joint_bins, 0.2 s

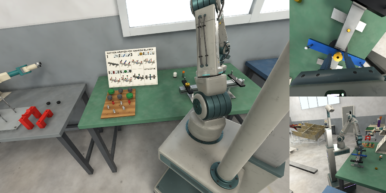R joints 38 28 -43 122 29 40 5, 175 -397 920, 0 0 -100, -96 26 0, 40. Torso joints 514. Base. Camera -33 451 1451, 56 -54 -63, -74 -66 -9

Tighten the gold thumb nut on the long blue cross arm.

144 122 149 128 113 124 62 93 128 128 128 128
